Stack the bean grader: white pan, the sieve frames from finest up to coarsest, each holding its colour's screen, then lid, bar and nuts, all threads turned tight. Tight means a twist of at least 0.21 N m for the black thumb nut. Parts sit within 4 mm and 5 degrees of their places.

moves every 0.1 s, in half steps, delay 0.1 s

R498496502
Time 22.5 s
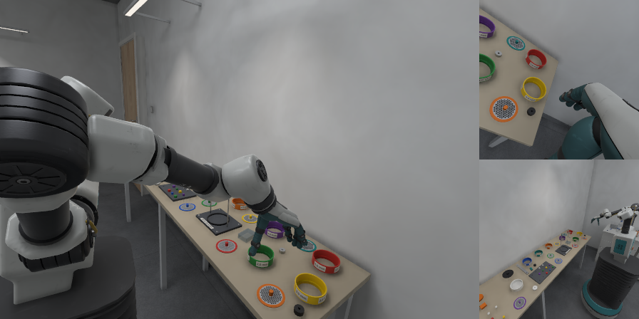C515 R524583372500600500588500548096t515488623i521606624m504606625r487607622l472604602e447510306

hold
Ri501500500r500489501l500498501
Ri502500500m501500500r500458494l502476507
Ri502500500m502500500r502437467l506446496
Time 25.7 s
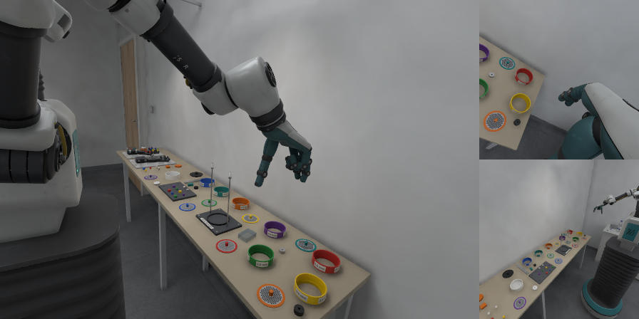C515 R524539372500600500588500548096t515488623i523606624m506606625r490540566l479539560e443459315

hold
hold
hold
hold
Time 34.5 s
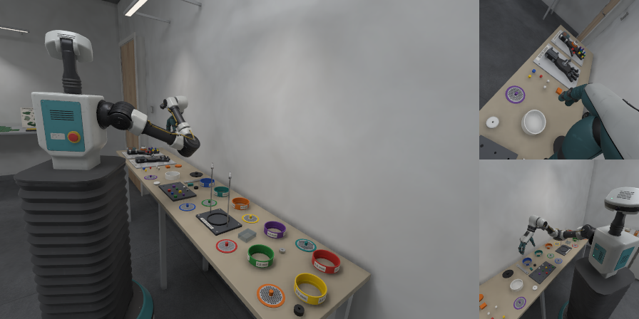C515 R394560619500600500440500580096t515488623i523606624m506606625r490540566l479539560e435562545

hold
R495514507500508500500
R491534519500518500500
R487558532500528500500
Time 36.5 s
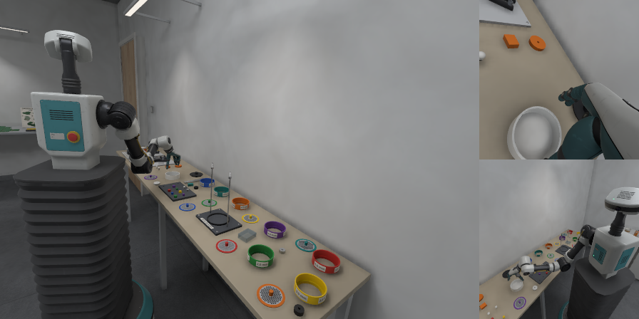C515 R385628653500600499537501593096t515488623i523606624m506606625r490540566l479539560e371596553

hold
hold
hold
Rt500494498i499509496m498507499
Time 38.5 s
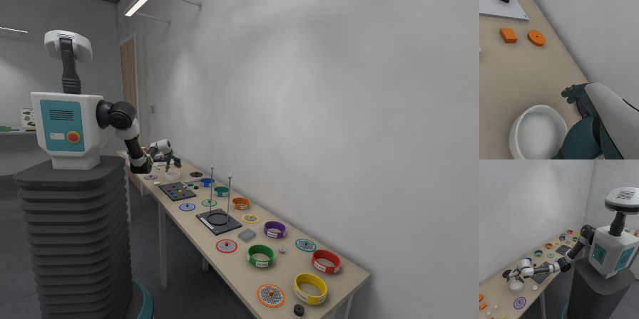C515 R386632654500600500539500592096t515481620i522615620m504613624r490540566l479539560e371596553

R497538495
R498544498
R498538498
R498524498
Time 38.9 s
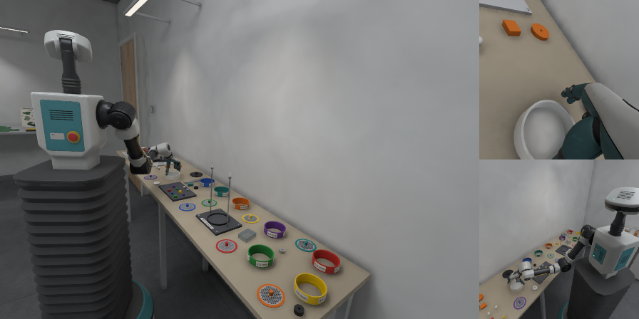C515 R386641654500600500539500592096t515481620i522615620m504613624r490540566l479539560e370596552

hold
R498500498
hold
hold
Rt500511504i501482505m502488501
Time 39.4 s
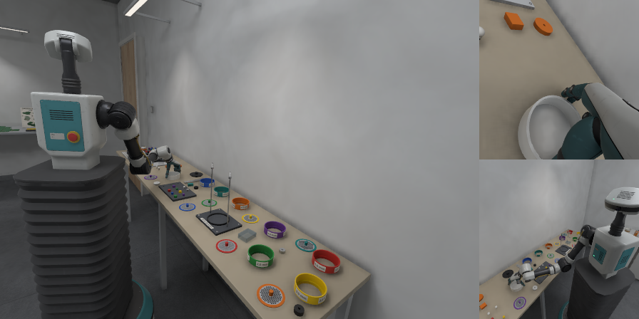C515 R386643654500600500540500592096t515481620i522615620m504613624r490540566l479539560e370596551

hold
Ri501485503
Rt500501500i501496501m501495500
Rt500508502i500494501m500498500l500500499
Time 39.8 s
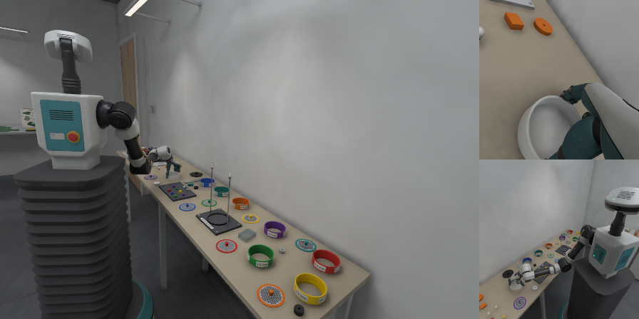C515 R386643654500600500539500592096t515486622i524601624m506603625r490540566l479539560e370596551

Rt500519505i499489503m500493501r500500497l500500498
Rt501529506i499484503m500489501l501500497
Rt501530505i499483503m500487501r500500497
Rt502529505r500500497l501501497
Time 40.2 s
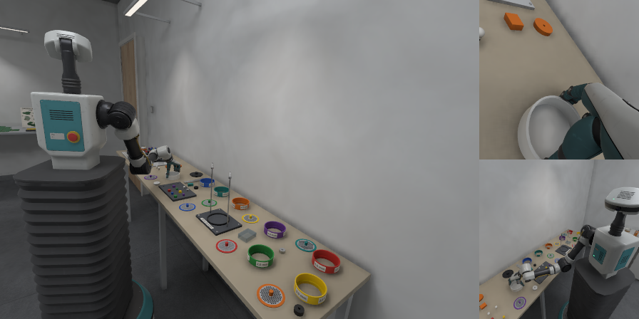C515 R386643654500600500539500592096t514488623i524601625m506602626r490540564l479539558e370596551

R498496500i498482502r500500497
R498486500r500500497l500500498
R498468498r500500497l500500498
R500446498
R502428500r500501497l500501498
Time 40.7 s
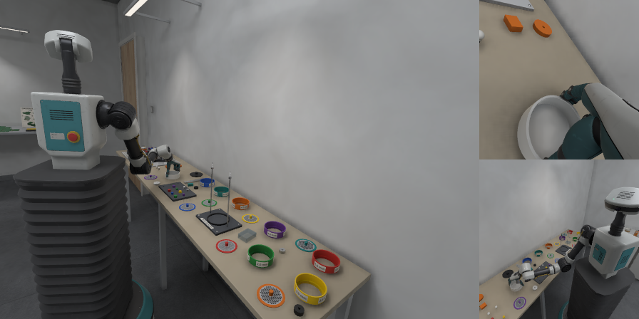C515 R386641654500600500539500592096t515489623i524601624m506601626r490540560l479539554e370596552

R508416511500494500500
R521414525500488500500
R533414539500482500500r500501499l500501499
R538416544500480500500
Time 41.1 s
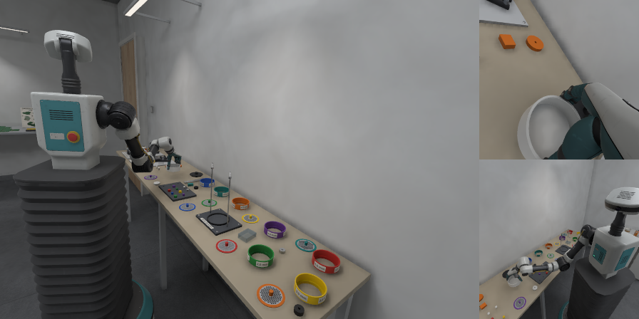C515 R388626657500600500536500593096t515489623i524601624m506601626r490541557l478540552e373594556

R538418542500480500500
R537416540500480500500r499501499l500501499
R529424535500482500500
R523442526500488500500
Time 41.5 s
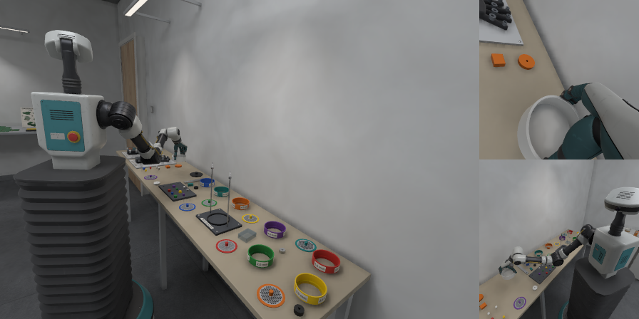C515 R396609666500600500522500598096t515489623i524601624m506601626r490542557l478541551e380584566

R512466514502492500500
R505482505
R500492500
hold
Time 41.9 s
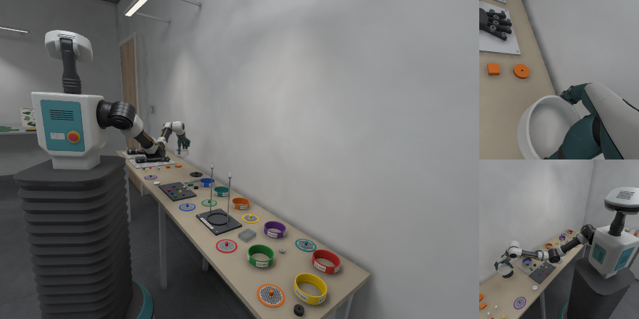C515 R400602670500600500515500599096t515489623i524601624m506601626r489542556l478542551e384578571

hold
hold
hold
B499500497
B496499490
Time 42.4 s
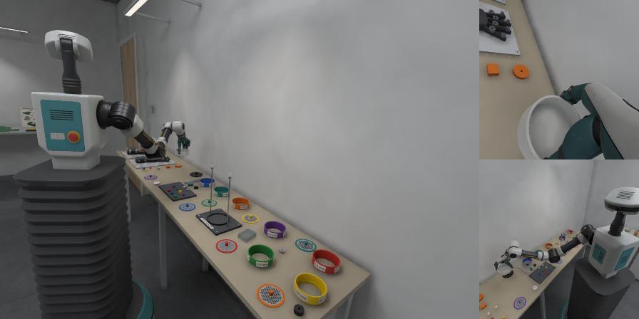C515 R400601670500600500515500599096t515489623i524601624m506601626r489542556l478542551e383578571

B491497479
B487495467
B483494456
R501494494500500500500 B479494446
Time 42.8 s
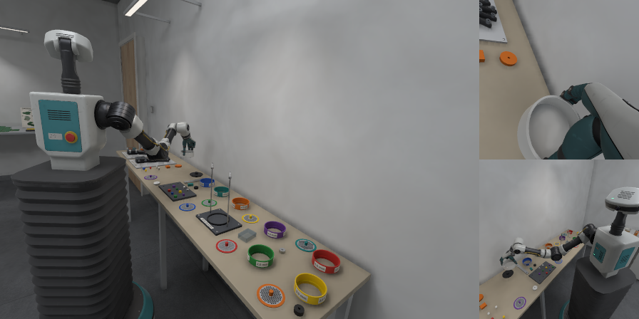C515 R418602657500600500525500597096t515489623i524601624m506601626r489542556l478542551e393578560

B475493438
B473492432
B470492427
B469492424
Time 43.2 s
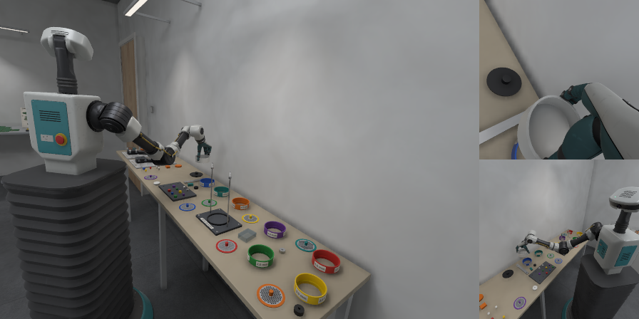C515 R448601629500600500541500591096t515489623i524601624m506601626r489542556l478542551e404578542

B469491423
B469491422
B470492424
B471492428
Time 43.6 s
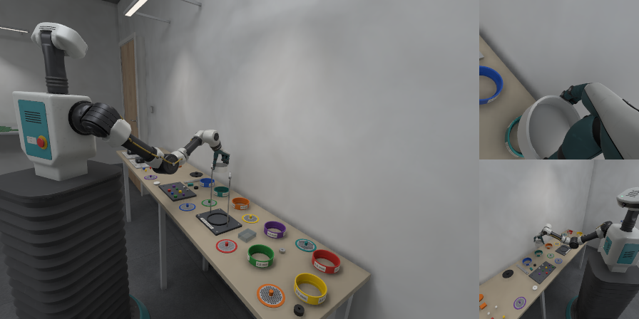C515 R482601578500600500563500577096t515489623i524601624m506601626r489542556l478542551e418578501

B473493433
B476493441
B480494449
B484495459
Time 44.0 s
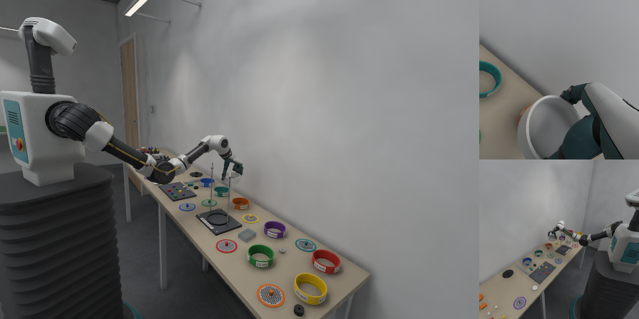C515 R496601541500600500575500566096t515489623i524601624m506601626r489542556l478542551e420578479

B488496469
B493497480
B497499491
hold
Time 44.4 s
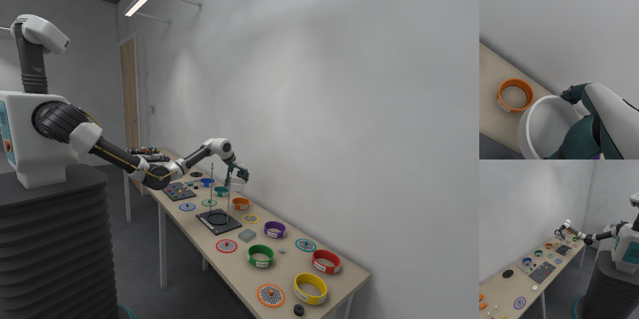C515 R501601522500600500581500559096t515489623i524601624m506601626r489542556l478542551e420578465

hold
hold
hold
hold
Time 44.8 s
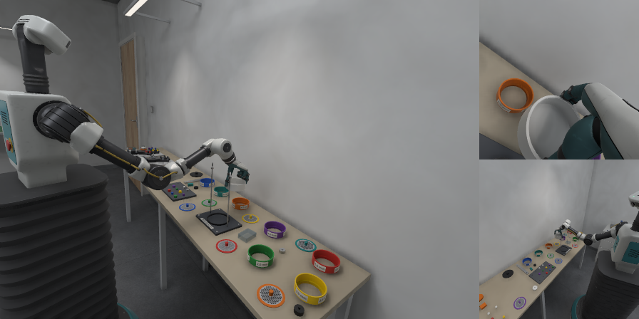C515 R501602523500600500581500559096t515489623i524601624m506601626r489542556l478542551e420578464

R481506489t501527504i498481502r500501500
R467518479500498500500
R452534469
R445546462500498500500
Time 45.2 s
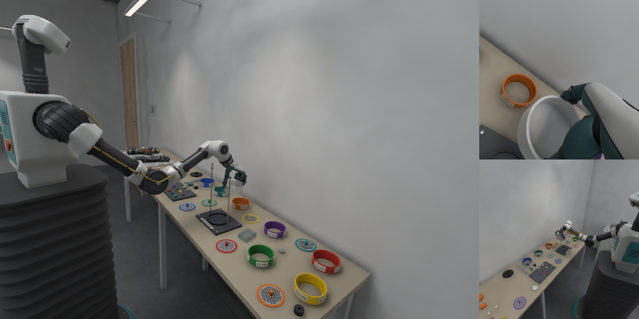C515 R496606519500600500580500560096t515489623i523601624m506601626r490543556l478542551e417584459

R445562462
R451570465
R457580465
R464580470
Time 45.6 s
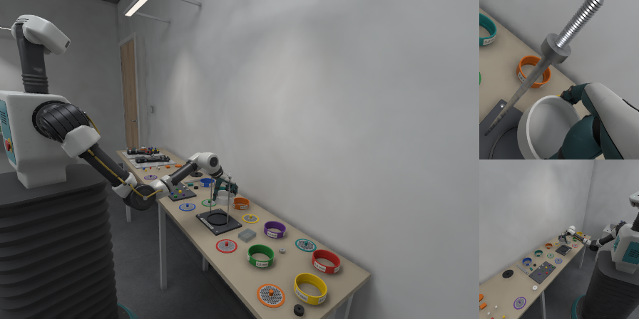C515 R486621512500600500580500560096t515489623i523601624m506601626r490543556l478542551e408595448

R473570478500502500500
R482554487
R491540495
R496528497
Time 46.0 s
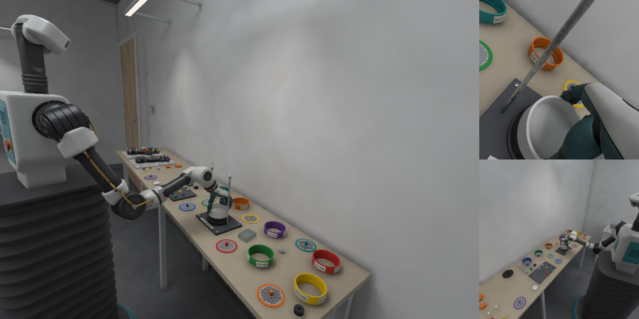C515 R482633508500600500580500560096t515489623i523601624m506601626r490543556l478542551e403599444

R498514500
hold
hold
hold
R498498502498500498500
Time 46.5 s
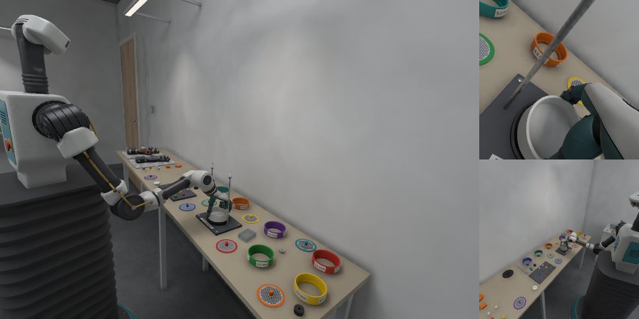C515 R482636508500600500580500560096t515489623i523601624m506601626r490543556l478542551e402599443

R497504504497500495500
R497510504
R498512502
R498512500
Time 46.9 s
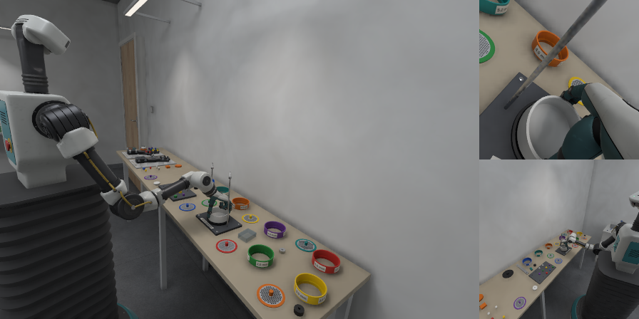C515 R482638509502600498580499560096t515489623i523601624m506601626r490543556l478542551e401599444

R498508498
R498502500
hold
Rt500526504i499482503
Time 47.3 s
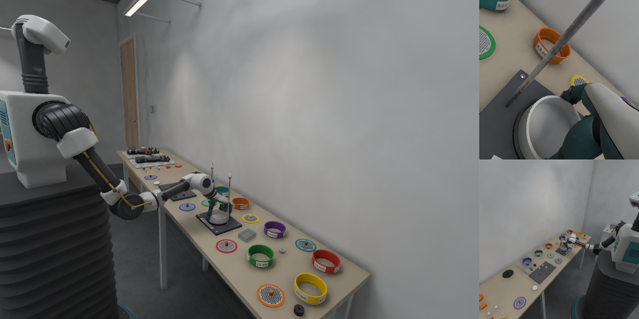C515 R482640509502600498580499560096t515489623i523601624m506601626r490543556l478542551e401600445

hold
hold
Rt501488495i501511496m500511498
Rt500482492i501511497
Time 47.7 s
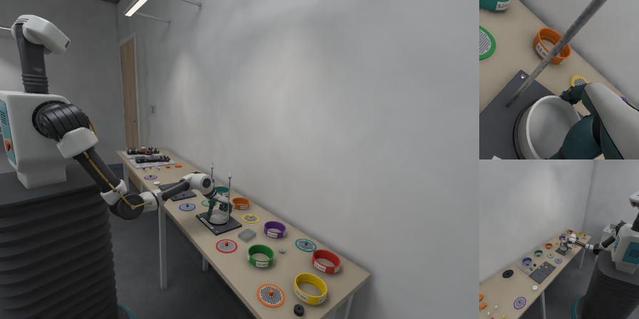C515 R482640509502600499580499560096t515488623i524602624m506602626r490543556l478542551e401600445

Ri501511496m500511498
Rt500491496i500509497m500507499
Rt501503501i499504498m499504500
Rt501506503i498500500m498501500
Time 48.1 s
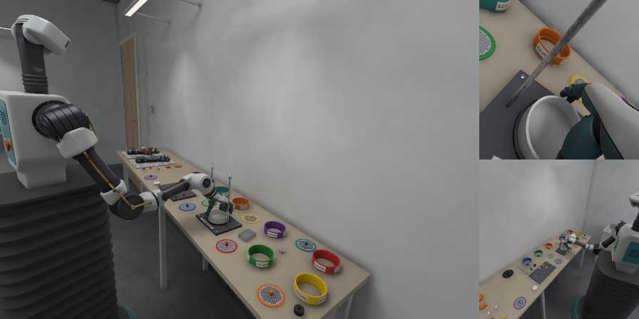C515 R482640509502600499580499560096t515475617i525615620m506614624r490543556l478542551e401600445

Rt501506503i498499501
Ri498498501
Ri499499500
Ri499500500
Ri500500501
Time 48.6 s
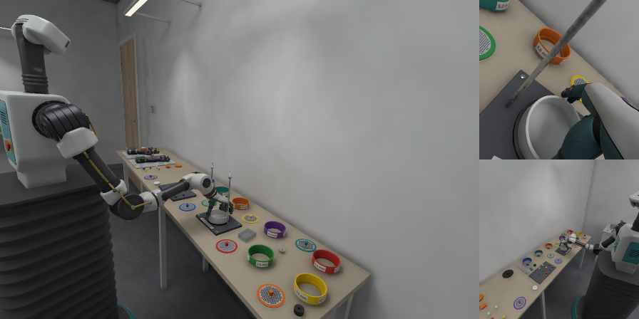C515 R482640509502600498580499560096t517481620i522613621m504614624r490543556l478542551e401600445

Ri500499501
Ri501500500
R496490499i500501499
R496476499
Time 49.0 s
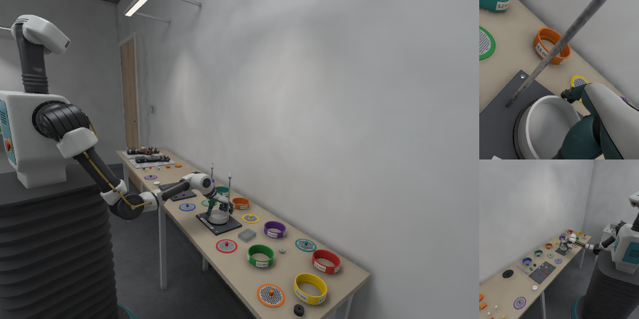C515 R482640509502600498580499560096t517481620i522612621m504614624r490543556l478542551e401600445

R498462500
R498450500i500504498
R498456500
hold
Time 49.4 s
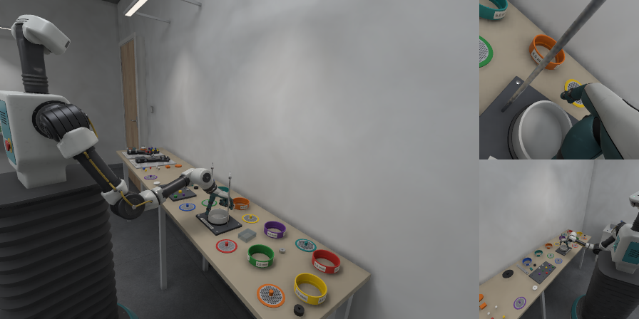C515 R482632509502600499580499559096t517481620i522611622m504614624r490543556l478542551e402599444

R498492500
hold
hold
R482492485
R464488467500502500500
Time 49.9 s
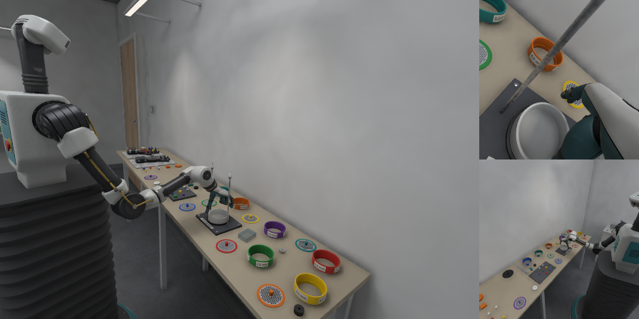C515 R482631509502600498580499560096t517481620i522612622m504614624r490543556l478542551e402599444

R446488442500504500500
R440488425500506500500
R446490413500508500500
R459492409500508500500
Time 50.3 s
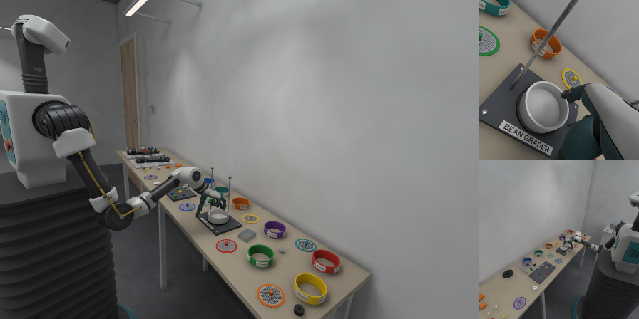C515 R471629494502600499583499556096t517481620i522612622m504614624r490543556l478542551e395603426

R482496413500508502500
R508496420500508502500
R538496423500510502500
R560496424500512500500
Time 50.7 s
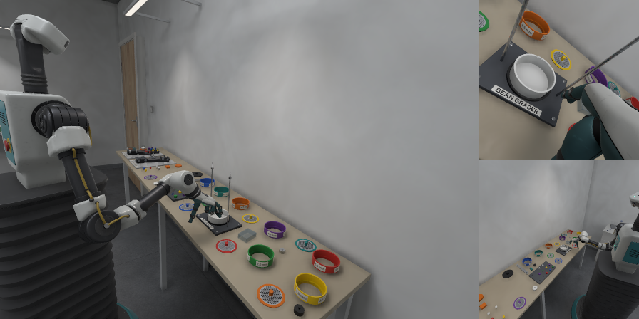C515 R472628476501600499586499551096t517481620i522612622m504614624r490543556l478542551e400597403

R575496432502512500500i500502499
R586496440502512500500
R589496446500512500500
R592496449500512500500
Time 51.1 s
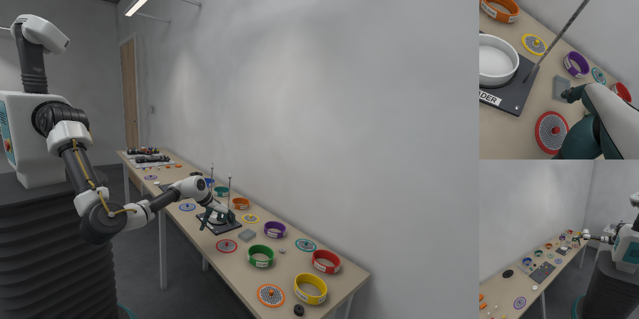C515 R489629462501600500590500543096t517481620i522612622m504614624r490543556l478542551e413583391

R594498451500510500500
R596498453500510500500
R595496455500510498500
R593496455500512498500
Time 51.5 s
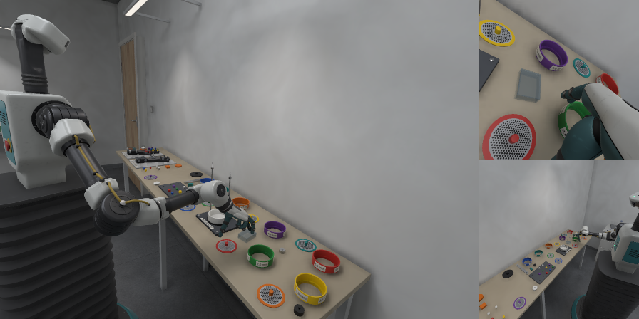C515 R509629452500600500593500536096t517481620i522612622m504614624r490543556l478542551e421578394

R592500453500512500500
R585504456500510500500
R563512469498506498500
R539516481498504498500
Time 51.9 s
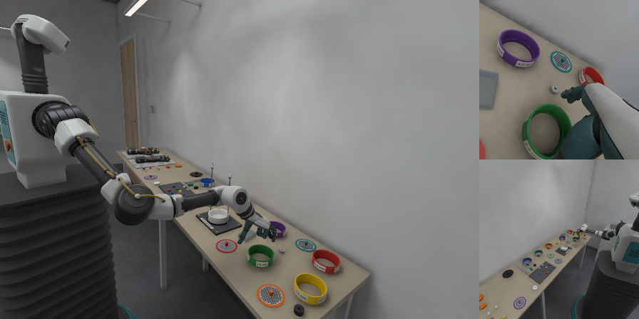C515 R526630443500600501595500530096t517481620i522612621m504614624r490543556l478542551e428577406

R515512492
hold
R496496499
hold
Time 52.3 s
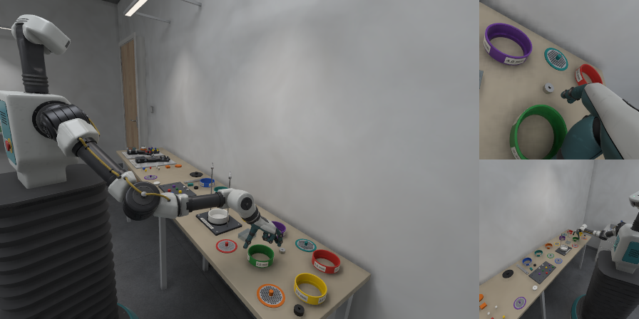C515 R529632442500600500596500529096t517481620i522612621m504614624r490543556l478542551e429577409

hold
R496508501
R495524503
R495538505
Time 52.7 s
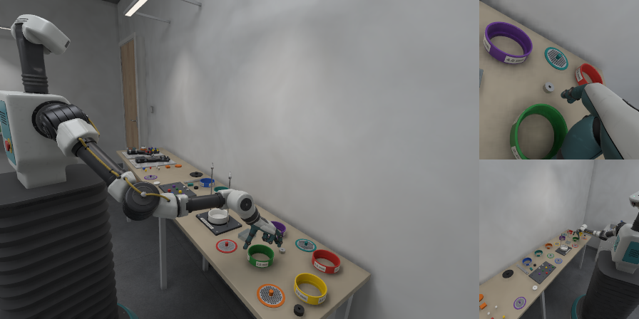C515 R529634442500600500596500529096t517481620i522613621m504614624r490543556l478542551e429577410

R497544504
R498536502
R496524499
R496508499
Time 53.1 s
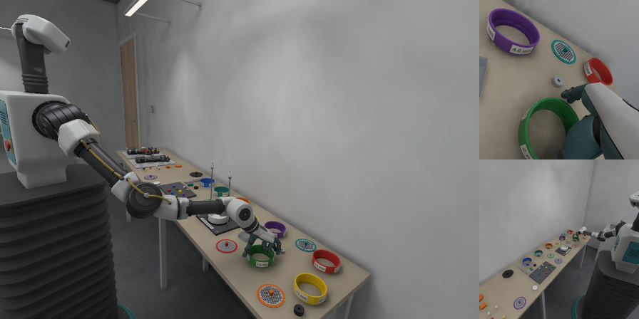C515 R529643442500600500596500529096t517481620i522613621m504614624r490543556l478542551e428579416

hold
hold
hold
Rt498512504i502489504m502488501r500497510l501497509
hold
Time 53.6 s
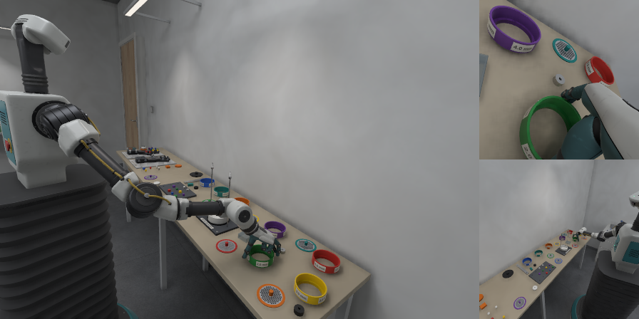C515 R529643442500600500596500529096t516483621i522610623m505611624r490542558l478541553e428580416

Ri502495502
R496492499t500504501m501494500
R498472500m500494500
R498452500i500499500m500499500
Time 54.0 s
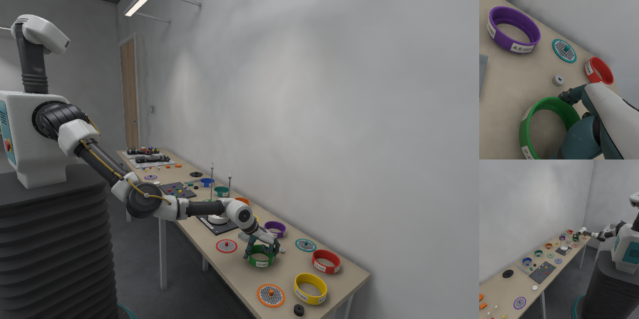C515 R529642442500600500596500529096t515486622i524606624m506601625r490540566l479539560e428580416

R494442501t500512504i499495502m500496501r500501499l500500499
R485444504t500522505i499491502m500491501r500500497l501500497
R465454519500498500500t500531505i499488503m500486500
R439468532500494500500t500528504i499487503m500485500r500500497l501501497
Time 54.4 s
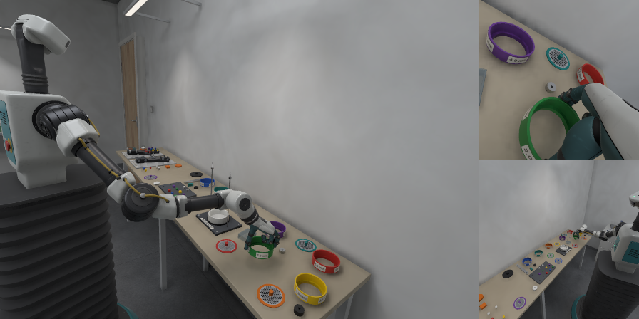C515 R527632443501600500596499529096t515489623i524604625m506601625r490540564l479539558e428578409

R415478542500490500500t500530504i499484503m500481499r500500497l501500497
R402484548502490500500
R395488551502490502500t499529504r500500497l500500498
R397490552500488502500
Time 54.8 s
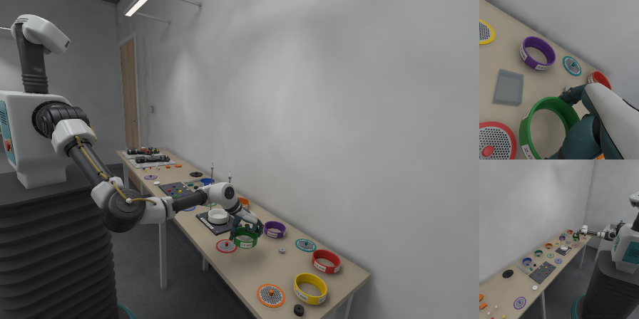C515 R507628453501600500593499536096t515489623i524602625m506600625r490540560l479539555e420578394

R399488552500488502500i500487503r500501497l500500498
R399488554500490502500
R403490559500490500500r500501498l500501498
R406490565500488500500
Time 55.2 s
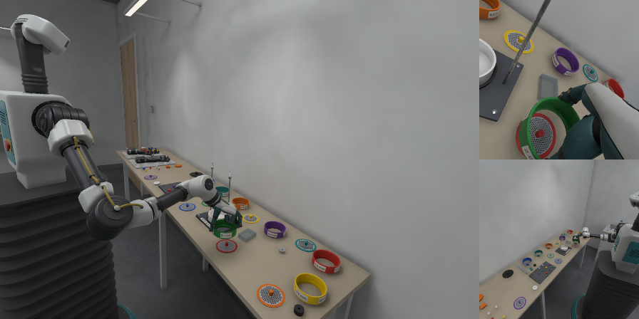C515 R489626463501600500591500542096t514489623i525602625m506600625r490541558l479539553e415581391

R415490570500488502500
R424490580500488502500m500482500r500501499l500501499
R443492589502488500500
R464492592500488500500
